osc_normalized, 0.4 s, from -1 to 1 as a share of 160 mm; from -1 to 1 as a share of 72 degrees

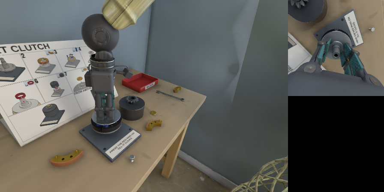R 836 -294 100, -1 0 -100, 5 100 0, 40. Camera 804 76 375, -20 -84 -50, -98 18 10

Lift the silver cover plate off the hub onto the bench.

[0.002, -0.002, 0.050, 0.000, 0.000, 0.000, 0.38]
